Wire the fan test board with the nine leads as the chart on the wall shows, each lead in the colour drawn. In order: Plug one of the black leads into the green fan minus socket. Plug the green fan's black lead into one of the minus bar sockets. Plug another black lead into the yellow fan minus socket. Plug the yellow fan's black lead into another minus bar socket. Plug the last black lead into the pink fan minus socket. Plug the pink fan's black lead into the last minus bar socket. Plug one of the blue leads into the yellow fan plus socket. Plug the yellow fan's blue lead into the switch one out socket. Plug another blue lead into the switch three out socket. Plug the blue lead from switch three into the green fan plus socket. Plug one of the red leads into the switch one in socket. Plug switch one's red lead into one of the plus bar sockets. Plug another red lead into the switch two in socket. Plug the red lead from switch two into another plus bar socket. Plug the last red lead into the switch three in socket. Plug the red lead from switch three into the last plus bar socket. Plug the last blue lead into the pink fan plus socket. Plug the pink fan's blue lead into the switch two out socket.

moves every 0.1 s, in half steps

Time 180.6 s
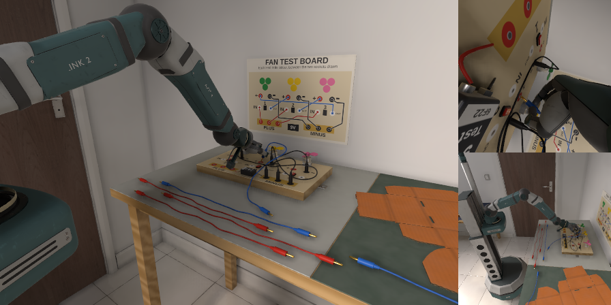C518 R532576483584550522475500597000t519536606i519556608m507545562e462485392

R500506500
R500508500
Rt501508496i502492495
R498506500t501509495i502491494
Rt501511495i502490494
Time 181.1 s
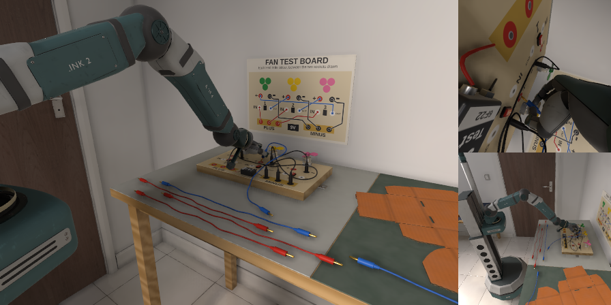C518 R532577483584550522475499597000t518536606i519556608m507545562e462486392

Rt502512494i502488493
Rt502514492i503487491
R498500498
R498496498
Rt502513493
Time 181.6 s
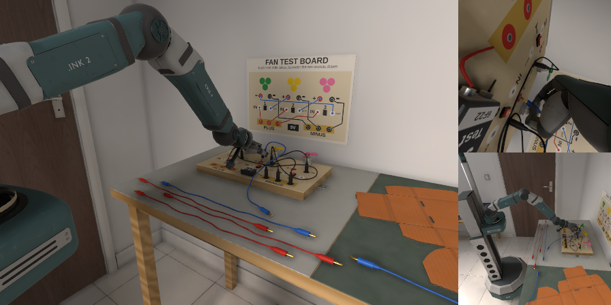C518 R532576483584550522475500597000t518537606i519556608m507545562e462485392

R502496500t502509496i502490494
Rt501505498i501494496
hold
R500500498
hold
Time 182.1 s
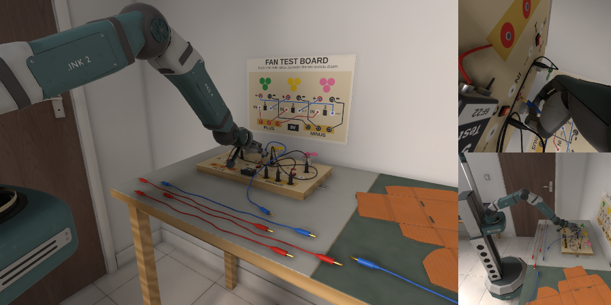C518 R532576482584550522475500597000t518536606i519556608m507545562e462485392

hold
R496502496
R492502490
R494504492
R498506496
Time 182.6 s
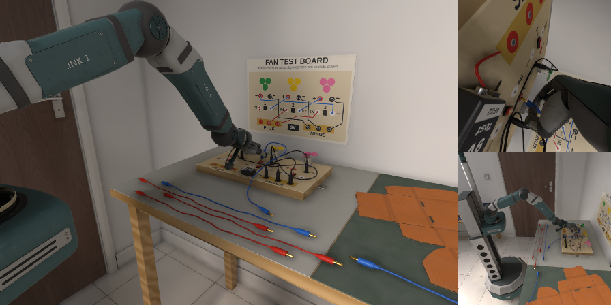C518 R531577481584550522475500597000t518536606i519556608m507545562e462484391

R500508500
R500508500t501506497i501493496
R500508500t502508496i502491495
R498508500t502509495i502490494
Rt502511494i502489493
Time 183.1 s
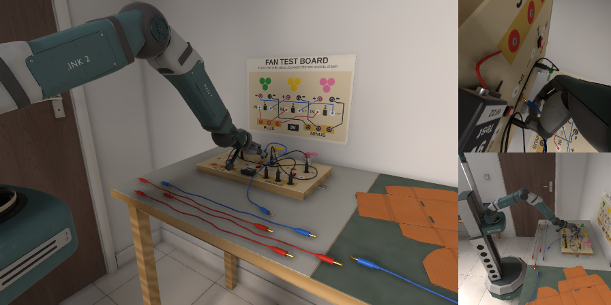C518 R531577481584550522475499597000t518536606i519556608m507545562e462484391

Rt502512494i502488492
Rt502513493i502486491
Ri499485490
hold
Ri502486491
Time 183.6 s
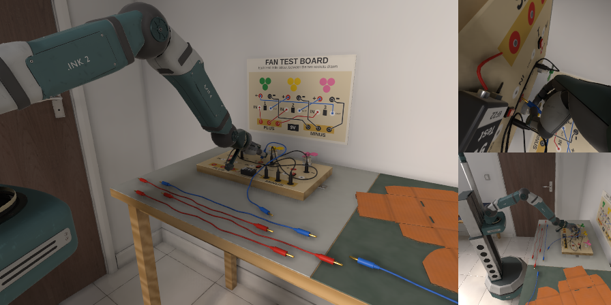C518 R531577481584550522475499597000t517537606i519556608m507545562e462484392

R500506498
R500504498
R500498498
R500494500
R504494502t504512494i503487492
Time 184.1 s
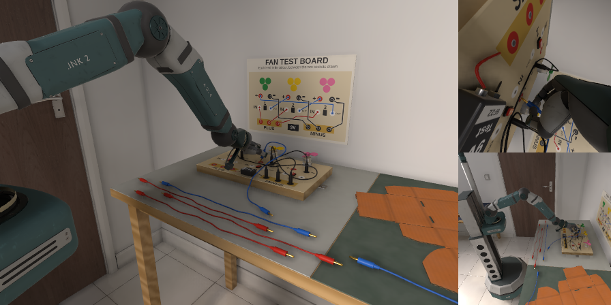C518 R531577481584550522475500597000t517537606i519556608m507545562e462484391

Rt503508497i502491495
R502502502t502505498i501494496
R500506500
R500508500
R500508500
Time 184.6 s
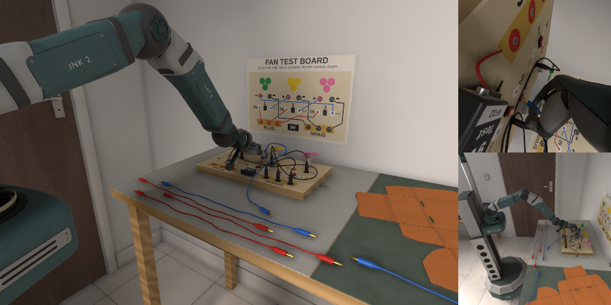C518 R532577481584550522475500597000t518536606i519556608m507545562e462485391

hold
hold
hold
hold
hold
R498502500
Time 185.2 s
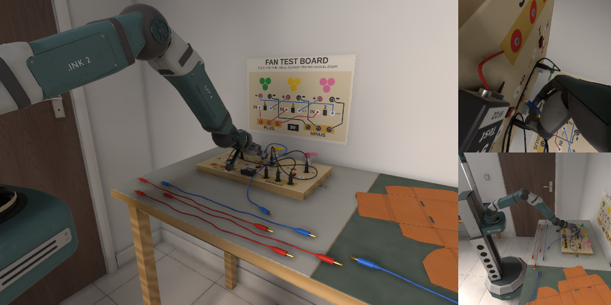C518 R532578481584550522475500597000t518536606i519556608m507545562e462485392

R494502500
R492502500t502507497i502492496
R492504498500500500500t502509496i502491495
R492504498t502510495i502490494
R492504500500498500500t503512494i502488492
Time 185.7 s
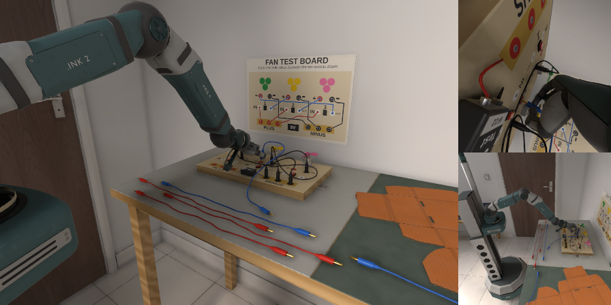C518 R530577481584550523474499597000t518536606i519556608m507545562e461484392

R492506500t503513493i503487491
R492504500i503486491
R492504500
R494504500500500502500
R496506498500502506500
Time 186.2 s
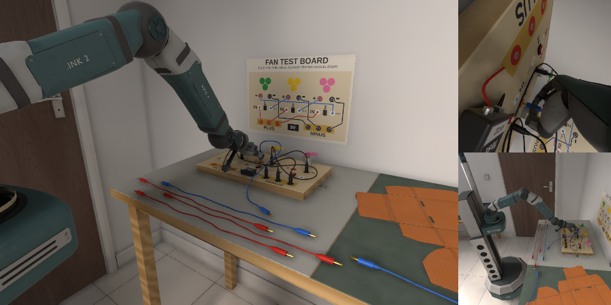C518 R528578481583550523474499597000t518536606i519556608m507545562e461484392

R498508498499504512500
R500510500497504512500
R500510500497504512500
R500508500
hold
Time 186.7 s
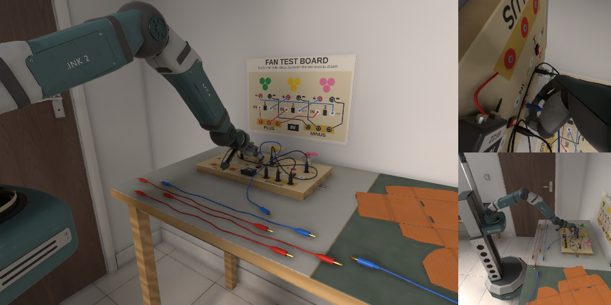C518 R528579481580557520477498597000t518536606i519556609m507545562e461484392

hold
R500510498500502504500t504520488i505481485
R500514498500504508500t504523485i505479482
R502516498500504510500t505524485i506478482
R502520498498504510500
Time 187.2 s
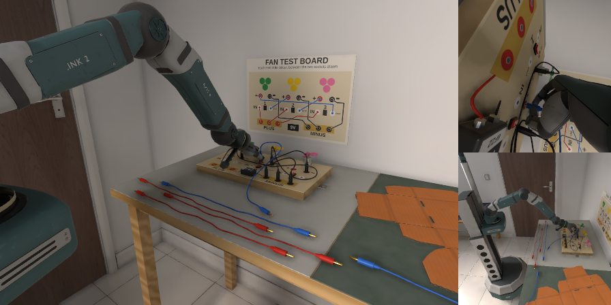C518 R529580481577560519480496598000t517536606i518556609m507545562e461484392

R500522498498504510500
R500526498498504508500
R500522498t504524483
R500526498
R500526498
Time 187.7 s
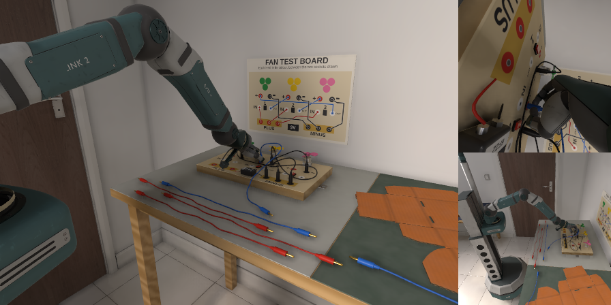C518 R529581481575563517482495598000t516537606i518557609m507545562e462485392

hold
hold
R500510500498500500500t503512493i503487492
R500498500500500500500t501500500i500499500
R500498500t500498500i500502500
Rt500496500i500505500
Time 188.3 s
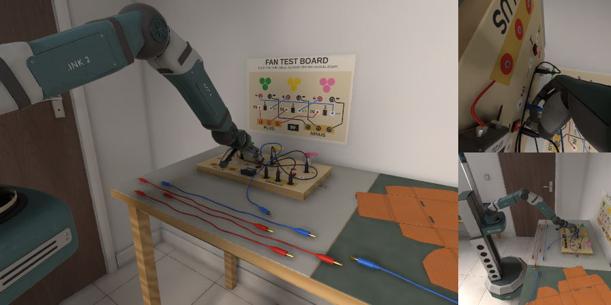C518 R528581481575564517482495598001t516535606i518557609m507545562e461485392

R500498498t500492501i499510499m500499503
R496494498t501491502m500498507
R482482495500498500500t501496500i499504499m500498507
R472468491m500499507
R465450484500498500500m500500505
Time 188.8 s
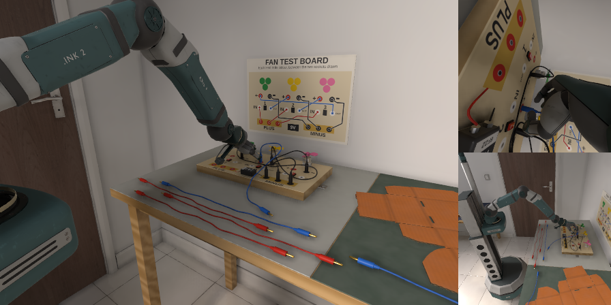C518 R524577480575564518480495598011t517528606i517566608m507543571e460480391

R465436474500498502500m500500504
R478422459500504506500
R494420444499510512500
R507432426499516516500
R514450415501522520500
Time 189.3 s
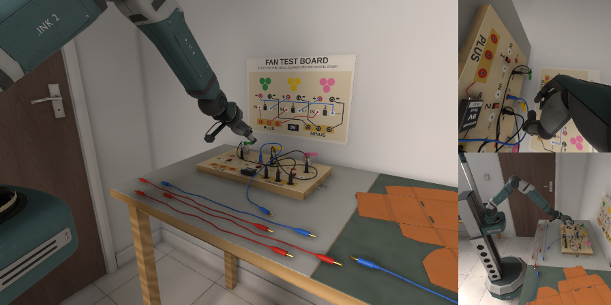C518 R520559466570570513488493599011t517528606i517566608m507543574e454461380

R516472409501524524500
R518492407501526526500
R516504411501528526500
R516506411501528526500
R516506411501528524500
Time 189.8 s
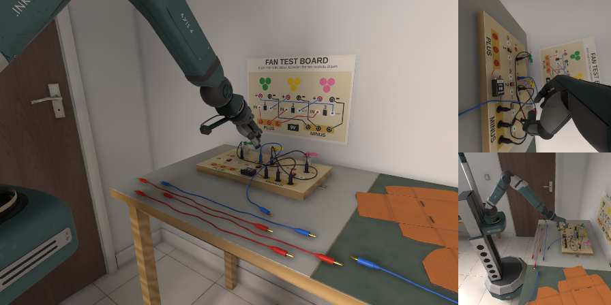C518 R523558442554584499514492599011t517528606i517566608m507543574e453451368

R516508411501530522500
R518508413503530522500
R516506415503530522500
R516506417503530520500
R516506419503530520500
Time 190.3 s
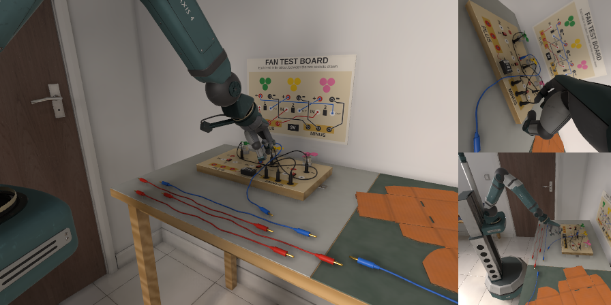C518 R526560420536593490541494591011t517528606i517566608m507543574e454446359

R516512419503532520500
R514518421503532518500
R513538427503528516500
R511558436501524514500
R508574458502516510500
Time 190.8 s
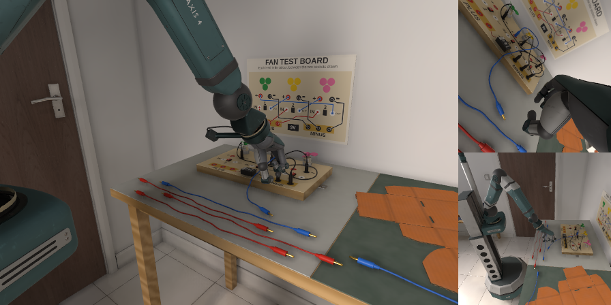C518 R527568403519597486562499578011t517528606i517566608m507543574e458446354

R505574478500508504500
R502558490
R502538496
R500520500
R500508500
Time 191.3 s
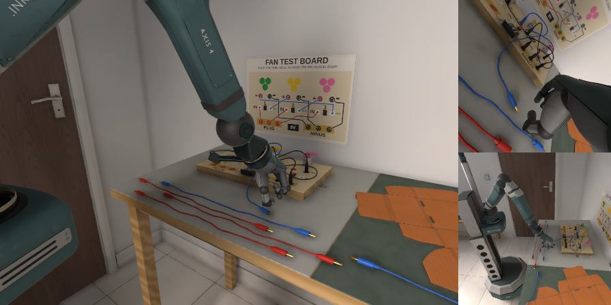C518 R528581400517598486565500576011t517528606i517566608m507543574e465453358

hold
hold
hold
R494504506504504504500t500502500i500498499
R487508511506508506500t501508498i501492497m500500498
R479512519510512510500t501503499i501497499m500501500
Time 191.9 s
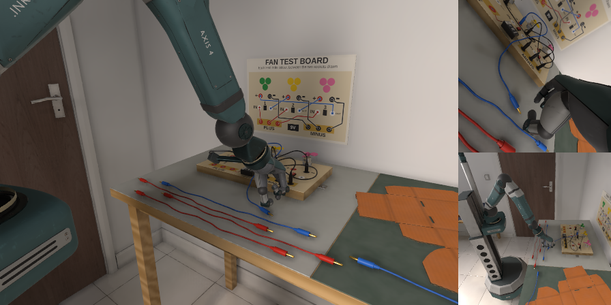C518 R527582401515598487566500575009t517529606i518565607m507543574e466454359

R473516525511514513500t501509497i501492497m500500498
R477528521510512510500t500499500i500499500m500500501
R485536513508508506500t500497502i500503502m500500501
R492532508504504504500
R496522504i499503502
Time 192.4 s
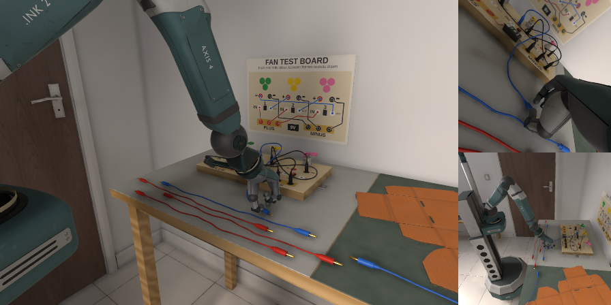C518 R522589405506600494574500568005t518532606i518562607m507543574e468458363

R498514500
R500510500
R500506500
hold
hold
R500502500500500500500t500505500i501495500
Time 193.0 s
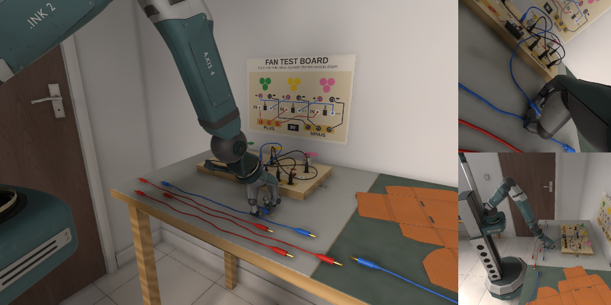C518 R521591406506600494574500568007t518531607i518562608m507543574e469459364

hold
Ri501495500
Ri500495500
Rt500502498i500496498m500500499
Rt501507495i502492495m500500497
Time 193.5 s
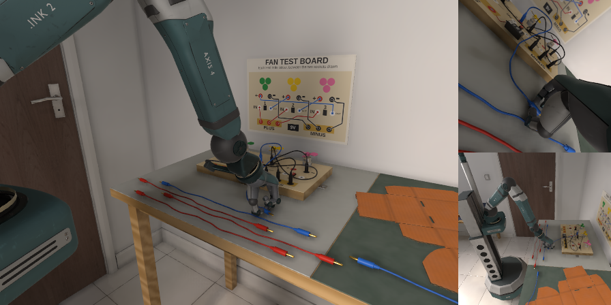C518 R522591406506600494574500568000t518535606i518557608m507543573e469459364

Rt502512492i503489492
Ri502490494m500500497
R500496500t502512494i500488494m500500497
R500490500m500500497
R500482500m500500497
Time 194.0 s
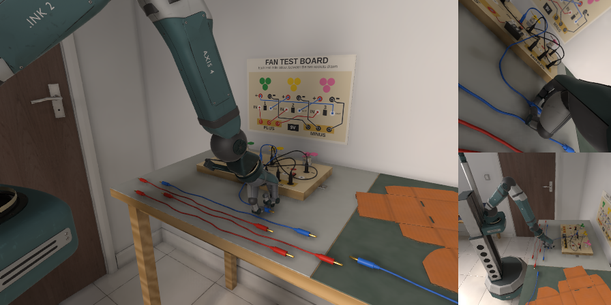C518 R521590406506600494574500568000t518537605i519556607m507544568e468459364

R500474500m500500497
R502464500
R500458500m500500497
R500464500
R500482500
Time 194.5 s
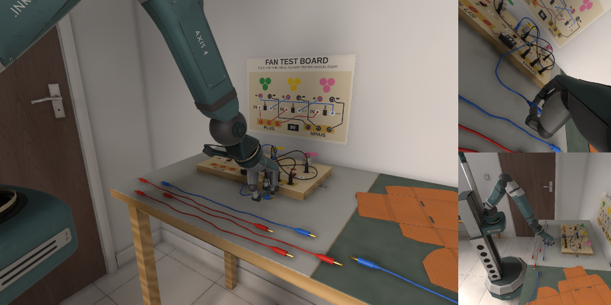C518 R522581406506600494574500568000t518537605i519556608m507544564e464453360

Ri503488492m500501498
hold
hold
R495478512504502500500
R493454524510506500500
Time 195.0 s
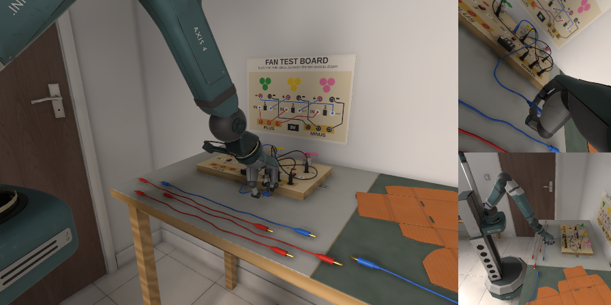C518 R521580406506600495574500567000t518537605i519556607m507545563e463452360

R486432539514508501500
R484422553518508503500
R479422567520508503500
R477426575522508505500
R475430579522508505500
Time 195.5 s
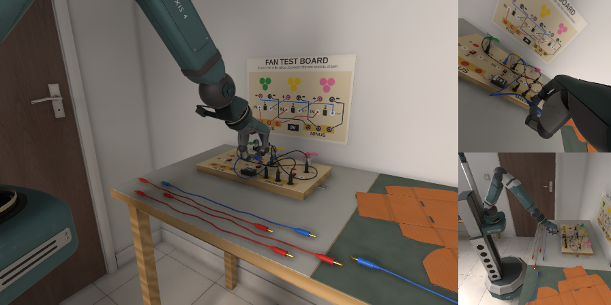C518 R516559423503599512579490560000t518537605i519556607m507545563e452445357

R474434581524508507500
R474436583524506507500
R474438585524506507500
R472438583524506509500
R472438583524506509500
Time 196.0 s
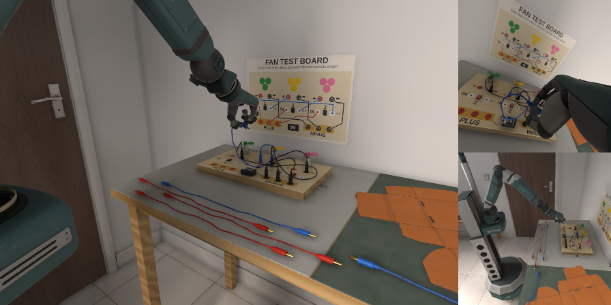C518 R510542445498595532584484552000t518537605i519556607m507545563e445442359

R472440583524506511500
R472444585525508513500
R474462581527510513500
R475484577529512515500
R477510567531512517500
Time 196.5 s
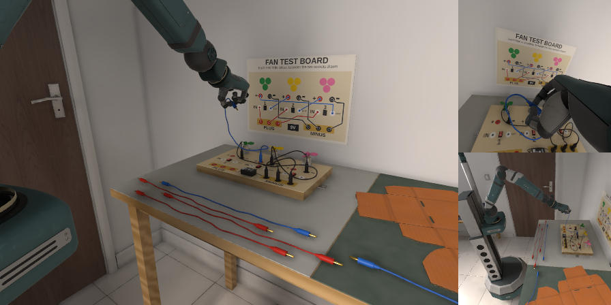C518 R504532465491585552589483542000t518537605i519556607m507545563e443444364

R481528557531514517500
R484544547531514519500
R486554541531514519500
R486558539529512519500
R486562539529512519500
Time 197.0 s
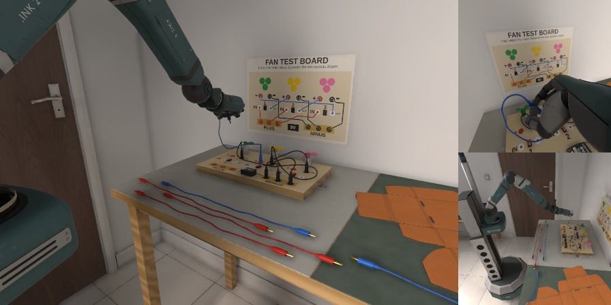C518 R500543479486566574596490527000t518537605i519556607m507545563e447453375

R486568537529510521500
R488578536527510519500
R493586528521506515500
R495592516514504511500
R498590506
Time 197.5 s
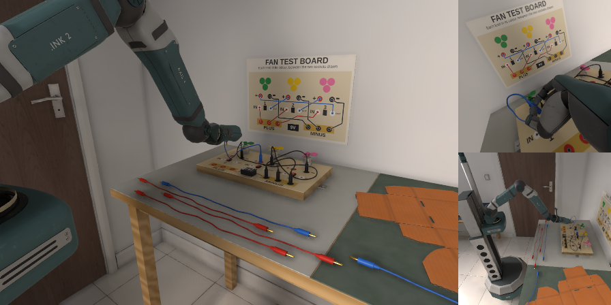C518 R497565488483546587598500519000t518537605i519556607m507545563e452470389

R502582502t502511495
R516558503502502500500
R532534503502504500500t502513493i503487492
R536514504500504500500
R532506503500504500500
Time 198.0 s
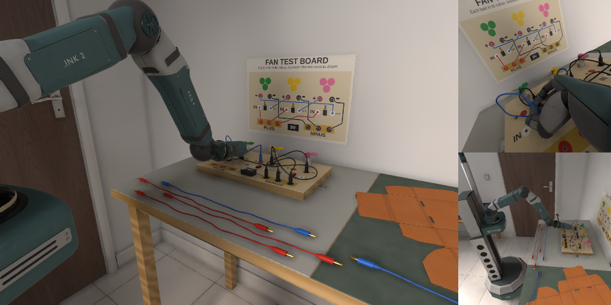C518 R502576489485545588599500517000t518537605i519556607m507545563e457482394

R520502501
R510500500
hold
hold
hold
R500504500
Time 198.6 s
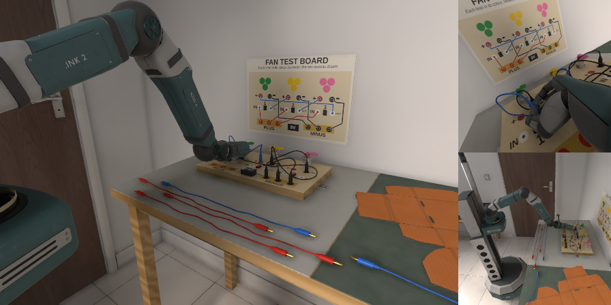C518 R504576489486545588599500516000t518537605i519556607m507545563e458483394

R500510500
R500510500498500500500
R500508500
R500506500
R500508500
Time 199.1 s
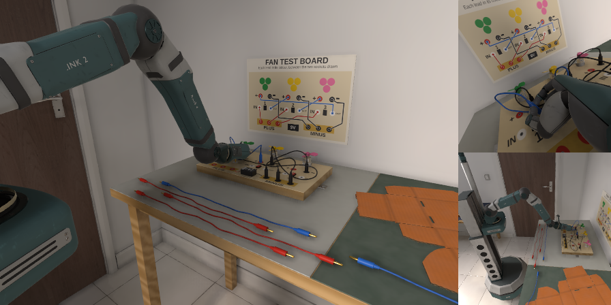C518 R504579489486546588599500516000t518537605i519556607m507545563e458485394

hold
hold
hold
R500500496500500498500
R500500494498500496500
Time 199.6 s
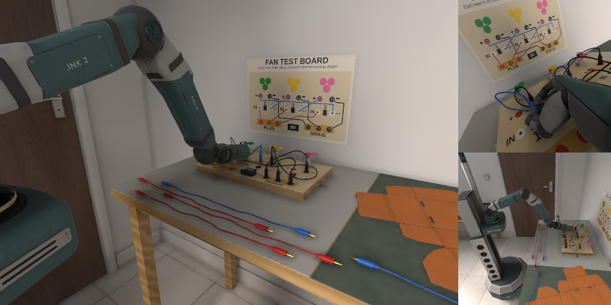C518 R504579488486546588599499516000t518537605i519556607m507545563e458485394

R500498490
R500498490498500496500
R501500488498500496500
R499500488
R499502488496500498500
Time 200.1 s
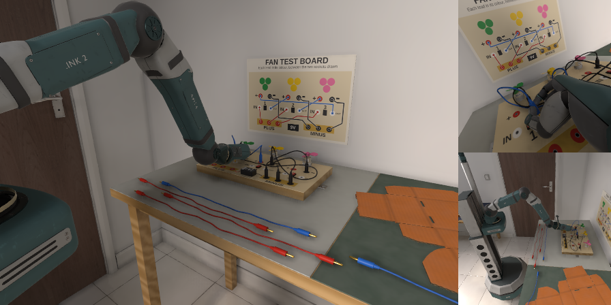C518 R504578486487548587599497517000t519536606i519556608m507545563e458484393

R501502488496498496500
R501504488
R501504488496500498500
R500506492492496494500
R500508496489494487500
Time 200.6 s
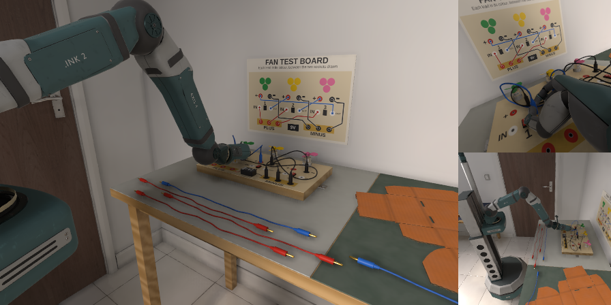C518 R505579485488552585598492519000t520536606i518556608m507545563e458482393

R500510500489494487500
R500510500490494490500
R498510498
hold
hold
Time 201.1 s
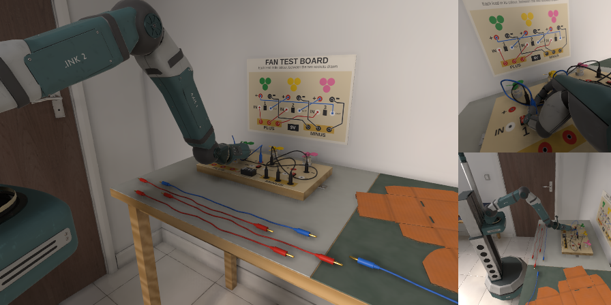C518 R505580485488557581597487523000t521536606i519556608m507545563e458483393

hold
hold
R498500500i503486492
R500498500t498510494i502491494m500500503
R500494500494498496500t497501499i500500498m500499506
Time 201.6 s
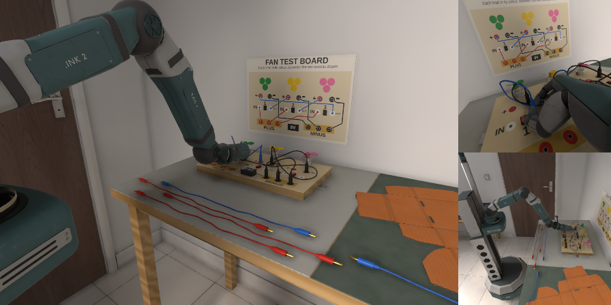C518 R505580485488557581597487523000t520536606i519556608m507544564e458483393

R500492498486494493500t497496500i499506500m499501508
R500490498476490489500t498495500i499507500m500499508
R502488498471488487500t499495500i499507500
R502486500467484487500i500503500m500499504
R500488500467484487500t500499500i500501500
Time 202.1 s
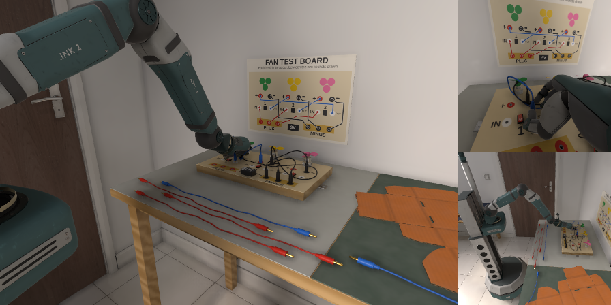C518 R505578484488576564592484536008t518530606i518564608m506543574e457477391

R500488502469482487500i500499500
R498490502468480489500
R498488502468480489500
R500490502468478489500
R500492502468478489500
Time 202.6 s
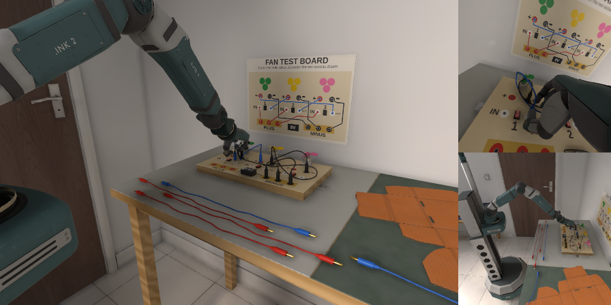C518 R505576483488592537582488557008t518530606i518564608m506543574e456473389

R502496502468476491500
R502498502470476491500
R500500504472476493500
R500500502478480495500
R500500502486486495500
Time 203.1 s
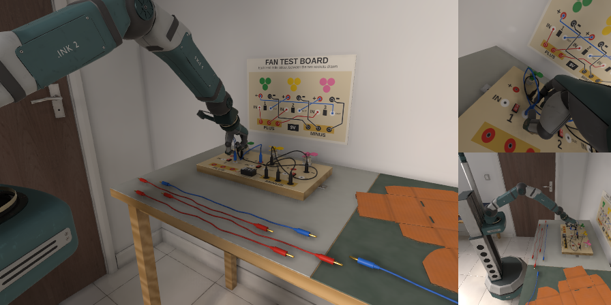C518 R505576483489598513569498572008t518530606i518564608m506543574e456475390

R500498500492492498500
hold
R500500500
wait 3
Rt500505500i501495500
hold
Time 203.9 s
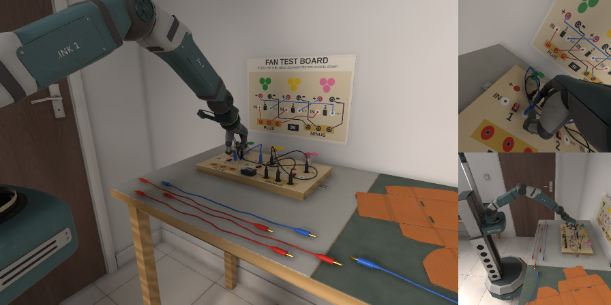C518 R505576483490599510567500575008t518530606i518563608m506543574e456476391

hold
Ri500495500
Rt500501500i500495500
Rt500497500i500495500
Rt500496500i501495500
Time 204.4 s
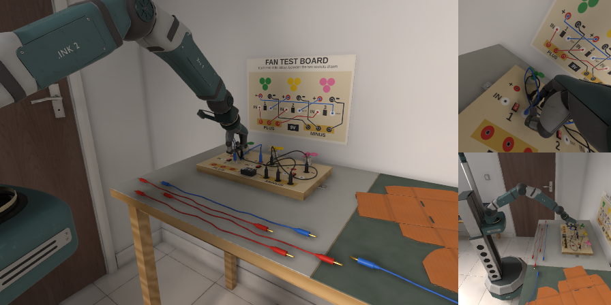C518 R505576483490599510567500575000t518536606i519556608m506543574e456476391

Rt500501499i500498499
Rt501510496i502492495m500500498
Rt502519490i503486489m500500497
Rt503523485i504480484m500500497
Rt503523485i504480484m500500497
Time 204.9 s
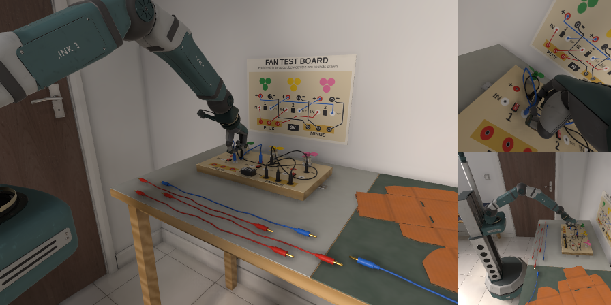C518 R505576483490599510567500575000t517537606i520553607m506543572e456476391

R496502502498498500500m500500497
R494502504i505479484m500500497
R496504502t504523484m500500497
R496506502i505478483m500500497
R498508500500500500500
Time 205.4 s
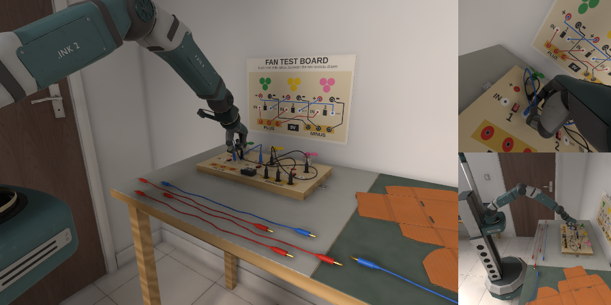C518 R505576483489599509566500575000t517538606i519553608m506543568e456476391

R498512500t504524483m500500497
R498514500
R498518500
R498520500m500501498
R498524500
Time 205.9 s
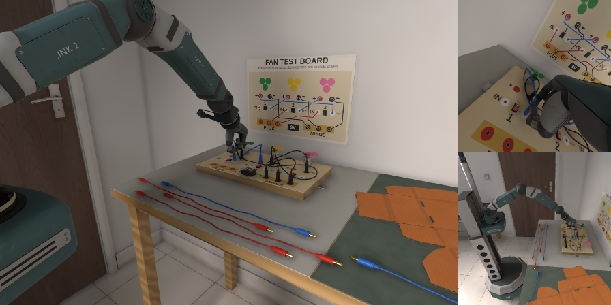C518 R505576483490599510566499575000t517538606i519553608m506543564e456476391

R498526500
R496530500
R496532500
R496536500
R496538500
R496542500
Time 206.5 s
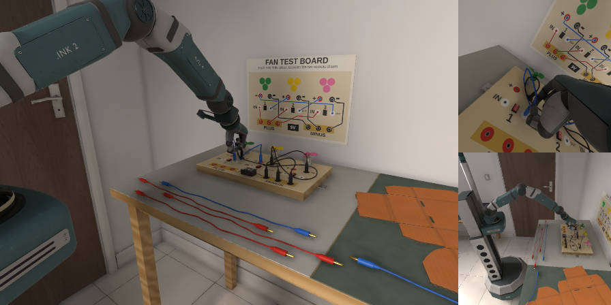C518 R505576483490599511566499575000t517538606i519553607m506544563e456477391

R496544500
R496548498
hold
R496548498
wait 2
R500548496
R502546496
